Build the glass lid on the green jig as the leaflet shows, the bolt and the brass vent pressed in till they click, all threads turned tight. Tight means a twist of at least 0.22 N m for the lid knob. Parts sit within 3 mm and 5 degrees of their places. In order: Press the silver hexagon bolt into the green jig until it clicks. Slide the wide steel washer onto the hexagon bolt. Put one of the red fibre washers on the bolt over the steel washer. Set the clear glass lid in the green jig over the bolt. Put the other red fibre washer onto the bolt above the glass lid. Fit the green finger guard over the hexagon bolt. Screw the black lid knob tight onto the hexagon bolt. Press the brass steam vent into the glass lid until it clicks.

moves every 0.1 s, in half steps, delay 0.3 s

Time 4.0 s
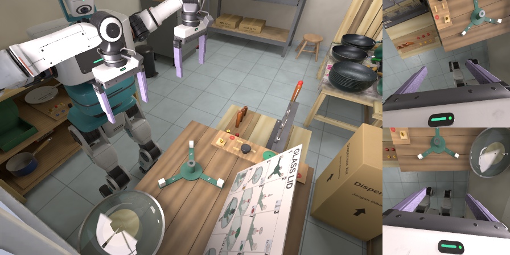C546 R452615380500600500437500423128e395559333 L504609438500600500437500422128e509554512

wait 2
L503506504499498502500
L508514511497496501500
L512522520495492502500e508536529
L518530527495490502500e509550539
L523538534494486504500e503556547
L523544543492482503500e496562556
L524548550493478501500e489566566
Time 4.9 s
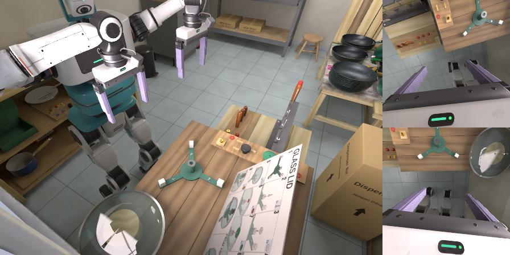C546 R452615380500600500437500423128e395559333 L506614442499600496441496419128e510561518

L525552560494474499500e478568570
L523554568495472497500e465564572
L522552576498470495500e455558574
L519548582501468494500
L515544584502468492500
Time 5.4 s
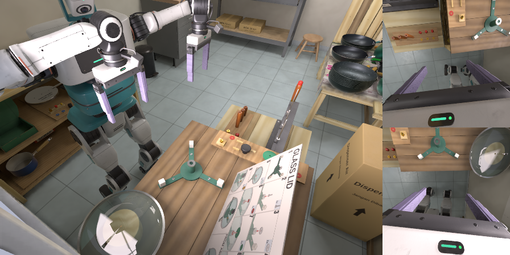C546 R452615380500600500437500423128e395559333 L513626455499599490458490410128e505579537

L511538584505468491500
Re500498500 L506532584507470490500e436518550
L504524576507474490500e440506543
L499516567509478491500e449502534
L499510554508484493500e460500525
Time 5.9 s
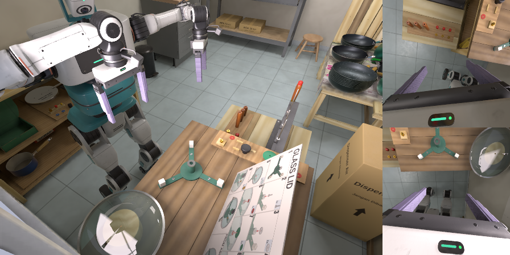C546 R452615380500600500437500423128e395559333 L517639478510599492487493401128e488589555

L499508538506488496500
L498504521504492497500
hold
hold
hold
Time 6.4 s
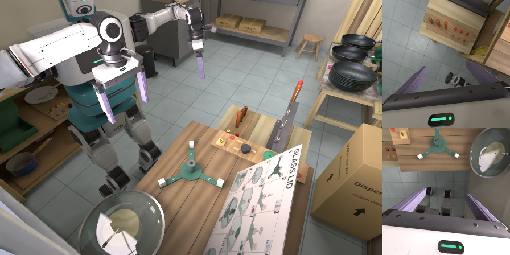C546 R452615380500600500437500423128e395559333 L517642493517599500504500400128e477590561

B500500502
B500500510
B500500520
L501500503 B500500531
B500500540
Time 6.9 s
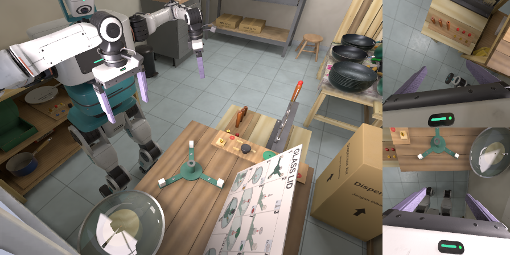C546 R452615380500600500437500422128e396559333 L517642494517598501505500400128e476590562

R502500501 B500500549
B500500557
L499500502 B500500563
R499500502 B500500568
B500500573
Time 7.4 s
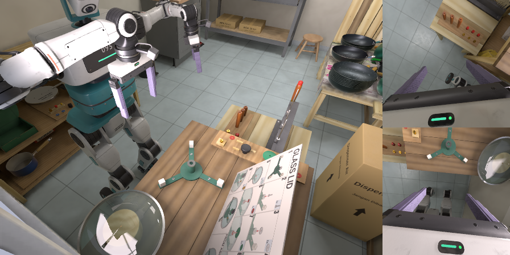C546 R463615390500600500449500414128e416559335 L510642512517598503520500402128e456590575

B500500576
B500500577
B500500577
B500500576
B500500572
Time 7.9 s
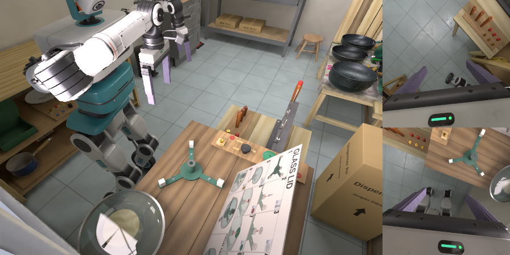C546 R478615412500600500475500403128e449559346 L489642542516598508546500411128e419590587

B500500567
B500500562
B500500556
B500500547
B500500538
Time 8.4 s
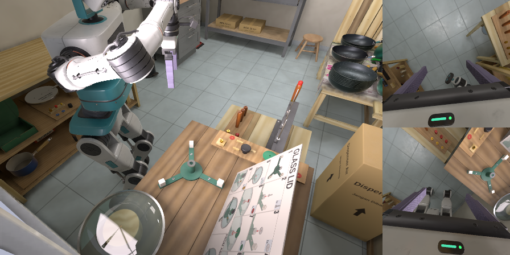C546 R486615436500600500503500400128e476559365 L460642565513598512569500428128e382590589

R501500498 L501500498 B500500529
B500500519
L503500499 B500500508
B507500501
R501500498 B521500499
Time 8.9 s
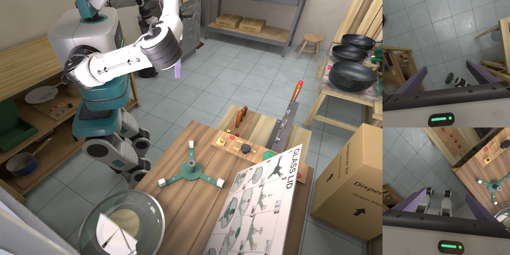C546 R487615451500600500519500402128e487559377 L442642573511598514579500439128e364590586

B536500500
B547500501
R502502501 B552500501
B549500501
B539500500
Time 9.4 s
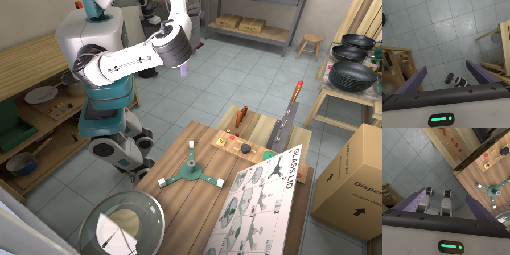C546 R498615453500600500519500402128e501559380 L452642576511598514580500440128e378590589

B525500500
hold
B500500497
B498500491
B499500485
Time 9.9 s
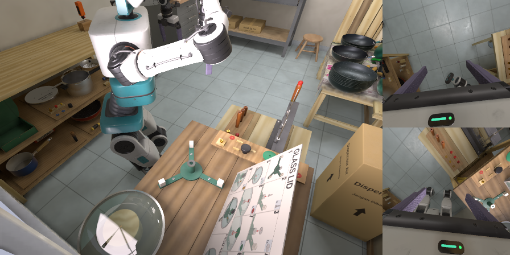C546 R520616458499600500519500402128e519559383 L474642580510599514580500440128e396590592

B500500479
L501500498 B500500473
B500500467
R501500498 B501500462
L502500501 B501500457
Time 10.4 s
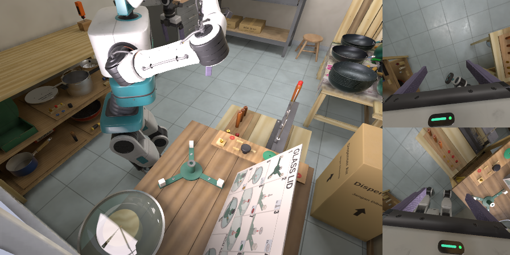C546 R518615453500600500514500401128e513559377 L479642577511598513577500436128e404590594

B500500453
B500500448
B500500443
L501500498 B500500438
B500500435
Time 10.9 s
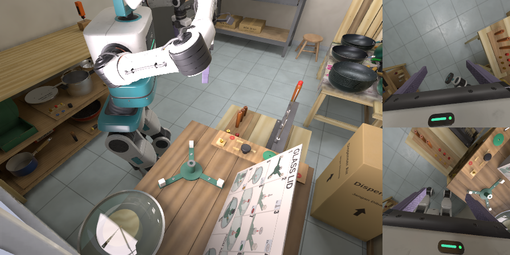C546 R516615437500600500498500400128e498559363 L498642567513598511565500424128e428590596

R498500499 B500500431
B500500428
B500500426
B500500423
L500500500500502500500 B500500421
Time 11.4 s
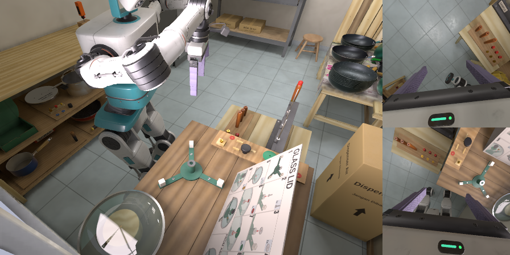C546 R506615413500600500470500405128e470559348 L525642542516599507541500409128e463590591

B500500419
B500500418
B500500418
B500500417
B500500417
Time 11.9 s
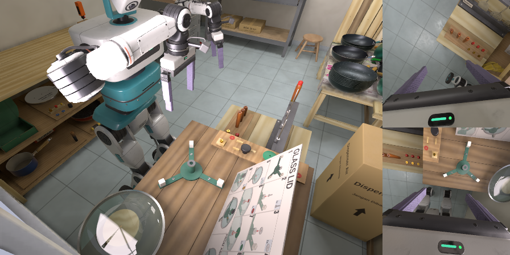C546 R490615392500600500445500417128e434559339 L544642511517599503514500401128e502590573

B500500418
B500500419
B500500420
B500500422
B500500424
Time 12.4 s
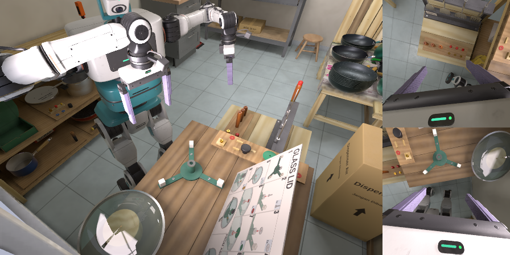C546 R463615374500600500419500441128e395559343 L555642467517599497478500402128e534590543

B500500427
B500500430
B500500433
B500500436
B500500441
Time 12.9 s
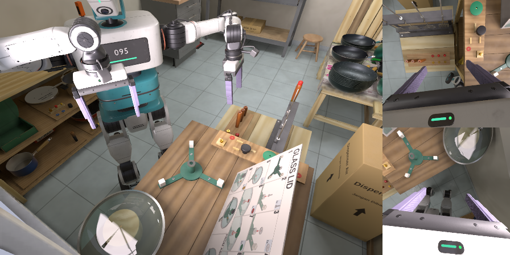C546 R439615367500600500407500464128e363559357 L552642433515599492453500412128e553590508

B500500445
B500500450
B500500455
B500500460
L502500501 B500500465
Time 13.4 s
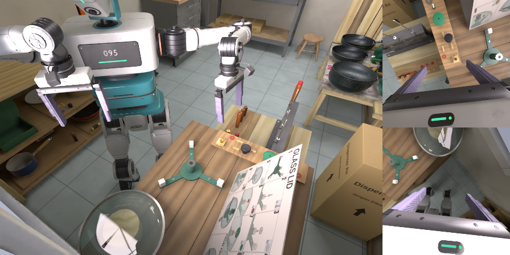C546 R417615367500600500401500487128e341559373 L542642404513599489434500425128e561590478

B500500470
B500500476
B500500482
R503500499 L501500503500498500500 B500500488
B500500493
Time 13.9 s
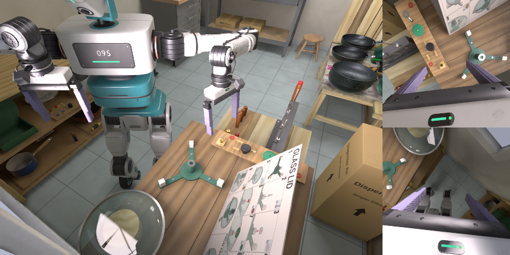C546 R403615369500600500400500502128e331559385 L533642387511599487424500435128e562590460

hold
hold
hold
R505510489496494500482 L515504497502508501460
R515522476491488500500 L535510493502518501460
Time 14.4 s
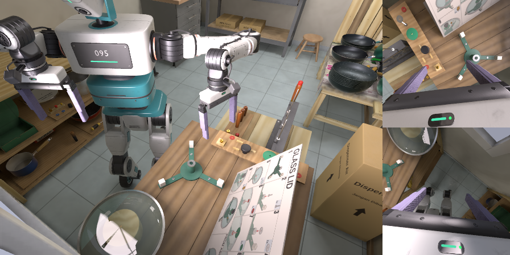C546 R402615370500600500400500505128e329559387 L531642385511599487423500437128e562590457

R525536461485480499500 L558518487503530504460
R532546451479476498500 L579522482504542505500
R535550446477474497500 L591526480505548503460
R535550446478472495500 L598526480506550501460e498502495
R536550447478472495500 L600528480507552499460e505502482
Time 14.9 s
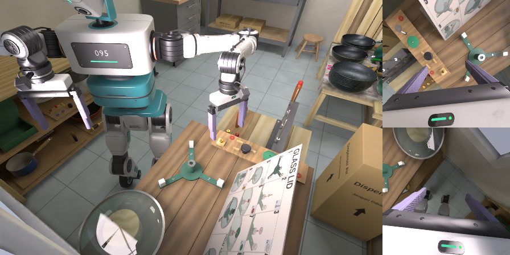C546 R407624360502599487401500488110e332563384 L546646382505599488408499460090e561589462

R536548447477472493500e505526489 L600528480505552498460e507500470
R536548447478472491500 L600528480505552498460
R536548447478472491500 L601526478505552498470
R536550447479472489500 L601526478508552497500
R538548448479472489500 L599528479506552496500
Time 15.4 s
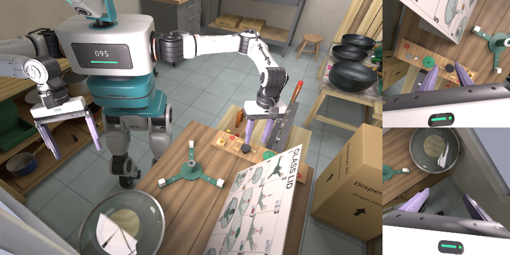C546 R416637346512595470407500464110e335571380 L571653377499600493400499504035e562589456

R537546449481474488500 L588540482505546496500
R536544451482474486500 L571548485505536496500
R526536462486480488500 L544544489503522495500
R517522475490488493500 L517534493
R508508488496494495500 L504518497499502497500
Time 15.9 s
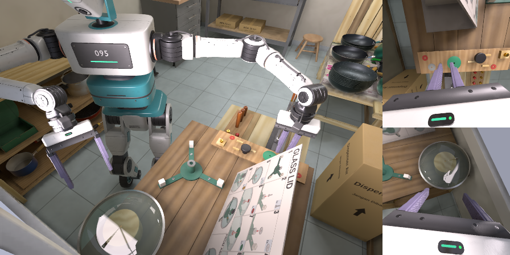C546 R427650332530586459420500440110e334583379 L596663372498600500411499546024e563589438

R502502496
hold
hold
hold
hold
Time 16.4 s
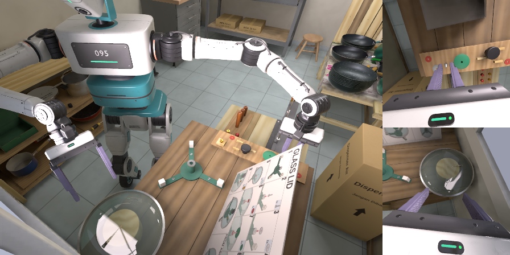C546 R429653329536583457424500436110e334586379 L599668371500600500413500550024e563590436

hold
L498500499
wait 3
L504510505
L507520508
L505526507
L503526504
L502520501
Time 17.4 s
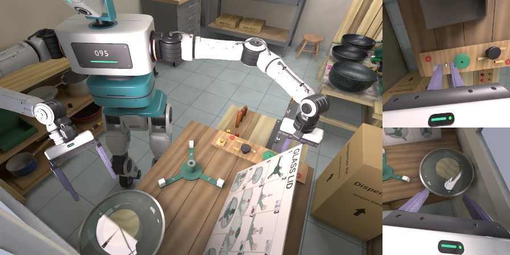C546 R429653329536583457423500436110e333586379 L599670372500600500413500549024e563590436

L500514500
hold
L500502500
L500500500499500502476
hold
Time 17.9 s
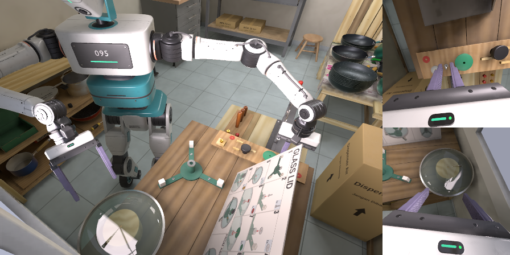C546 R429653329536583457423500436110e333586379 L600675372500600500413500549024e562590435

hold
hold
hold
hold
hold
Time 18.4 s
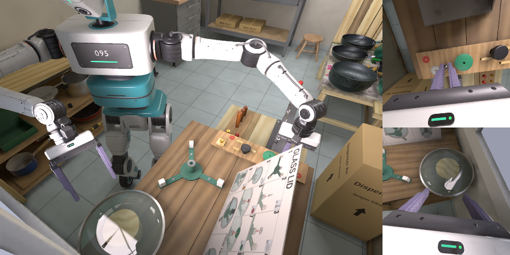C546 R429653329536583457423500436110e333586379 L600675372500600500413500549004e562590435

hold
L500484500
L497466501
L480448499500492500500
L459438497500482500500
L431452494502470501500
L409472489502458501500
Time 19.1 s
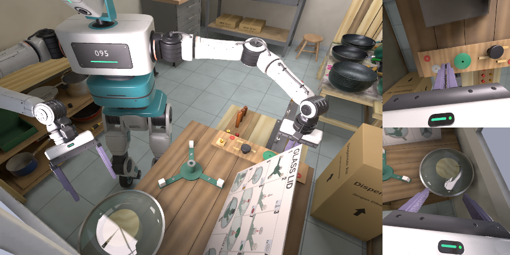C546 R429653329536583457423500436110e333586379 L598668372500600500412500547004e563589438

L398484488502454501500
L397486490501454503500
L397488490501454503500
L397488490501454503500
L395488489501454503500
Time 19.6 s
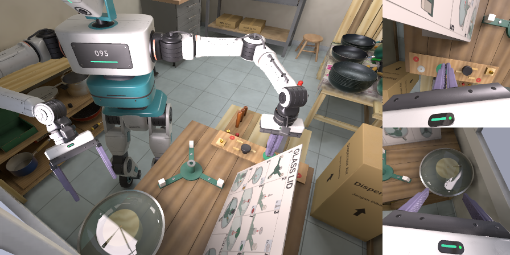C546 R429653329536583457423500436110e333586379 L571659369501600500400501507004e563588444

L395488489501454503500
L397488490501454503500
L397486490499452502500
L397486490500452500500
L397488490502454501500
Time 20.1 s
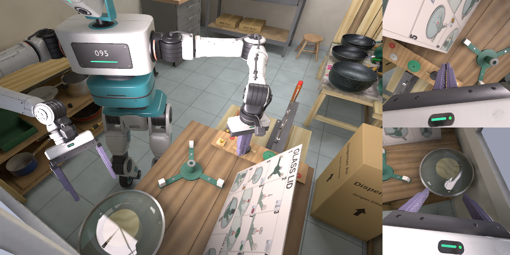C546 R429653329536583457423500436110e333586379 L542655367500600500407500464004e563588440

L398488488501454503500
L400488489499454502500
L408496491499456502500
L420506490500462500500
L449518494502476501500
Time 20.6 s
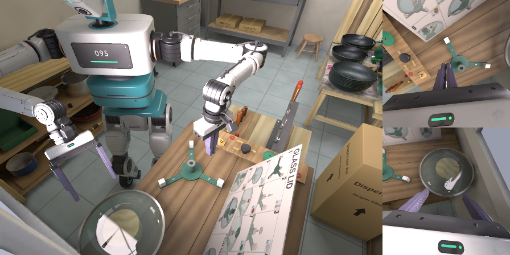C546 R429653329536583457423500436110e334586379 L517652364501600500428500430004e561590425

L479524498501490503500
L496516500499496502500
L500506500
hold
hold
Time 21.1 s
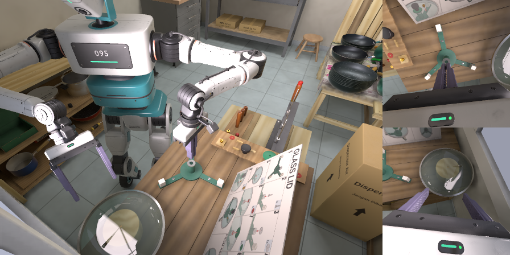C546 R429653329536583457423500436110e334586379 L504656363500600500444500417004e558592416

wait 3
L501514498
L501528498
L501532498
L500526500
L500518500
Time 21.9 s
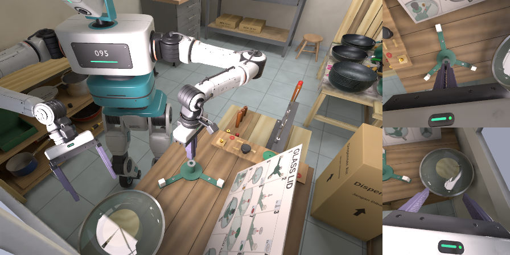C546 R429653329536583457423500436110e333586379 L505658363500600500444500417004e558593416

L500514500
L500512500
L500512500
L500512500
L500518500
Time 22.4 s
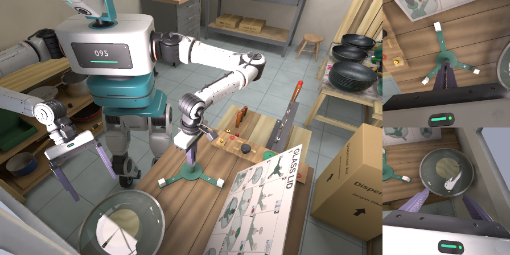C546 R429653329536583457423500436110e333586379 L505664363500600500444500417004e558594416

L499522502
L499528502
L499534502
L499536502
hold
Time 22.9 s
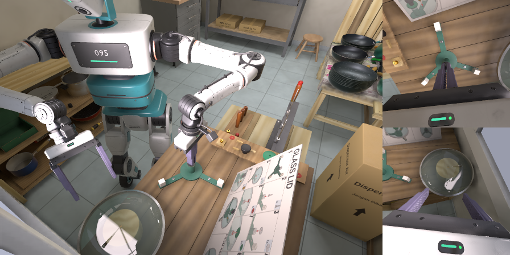C546 R429653329536583457423500436110e334586379 L505665363500600499444500417004e558594416

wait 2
L500518500
L500512500
L500506500
L500502500502500501516
hold
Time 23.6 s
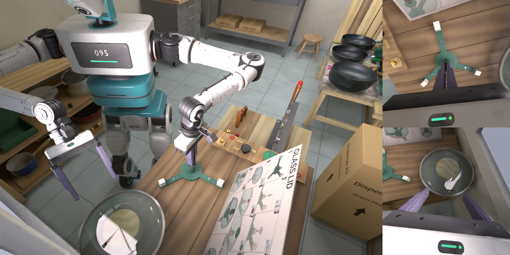C546 R429653329536583457423500436110e333586379 L505667363500600500443500418004e557595416

hold
hold
hold
hold
hold
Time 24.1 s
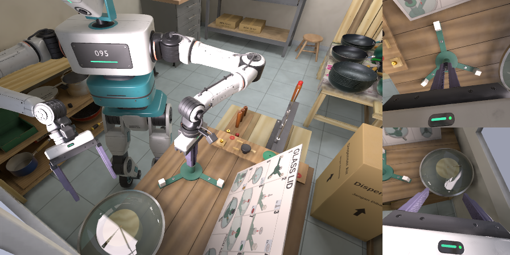C546 R429653329536583457423500436110e333586379 L505667363500600500443500418020e557595416

hold
L498486499
L503466499500502500528
L518448500498508499500
L537440503498514499500
L567460505498526499500
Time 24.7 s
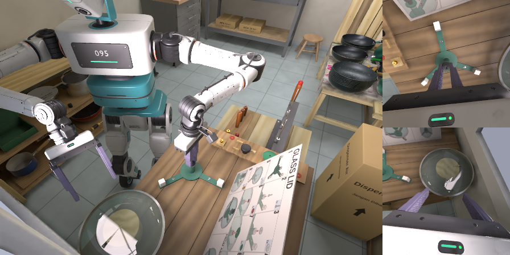C546 R429653329536583457423500436110e333586379 L505662363500600500442500418020e558594416

L592488505499538497500
L602504507499542497500
L602506507496542498500
L602506507495542497500
L603506506496542495500
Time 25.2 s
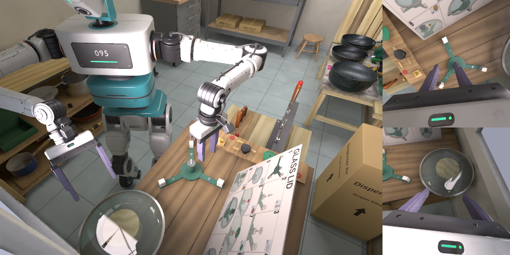C546 R429653329536583457423500436110e333586379 L525655364501600498423500437048e562590430

L603506506497542496500
L601508505496542498500
L601508505495544497500
L600506506495544497500e502500523
L602506507496542498500e500504513
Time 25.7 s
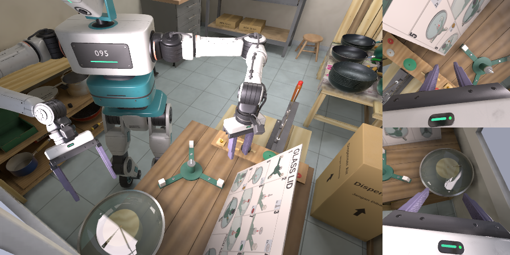C546 R429653329536583457423500436110e333586379 L553657365501600494404499472048e563587444

L601506505496542498500
L600508506496544498500
L600508506494544499500
L601506505494542499500
L598508506496540498500
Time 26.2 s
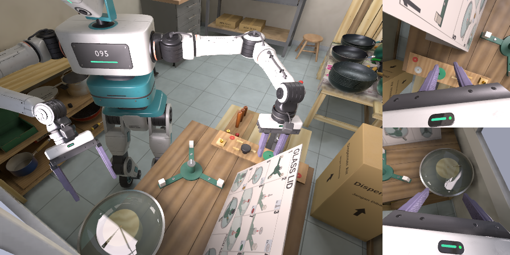C546 R429653329536583457423500436110e333586379 L582659367498600490401499513048e563587446

L585522505496538498500
L570534504498530499500
L542536501498518499500
L516532499499508497500
L504518500
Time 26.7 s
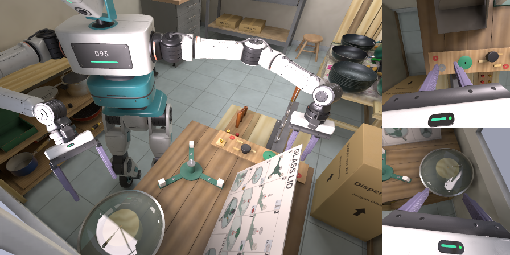C546 R429653329536583457423500436110e333586379 L607663369492599488412499547048e562590433

hold
hold
hold
hold
L500516500
L502534501
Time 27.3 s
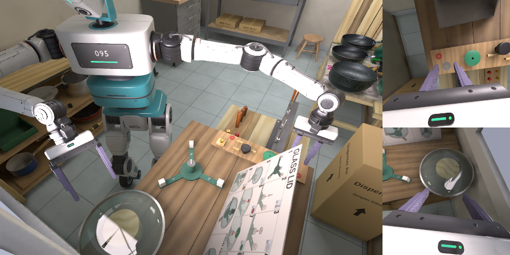C546 R429653329536583457423500436110e333586379 L609668368493599488413500550048e562592430

L502542501
L500542500
L500532500
L502520501
L500508500
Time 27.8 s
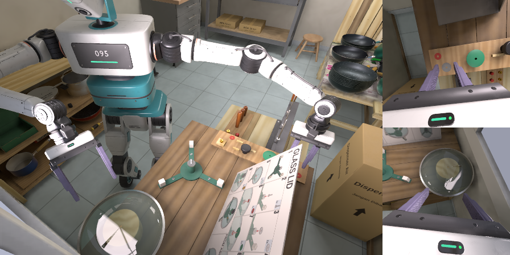C546 R429653329536583457423500436110e333586379 L609677369493599488413500550048e561594428

hold
hold
L498504499500500500482
hold
hold
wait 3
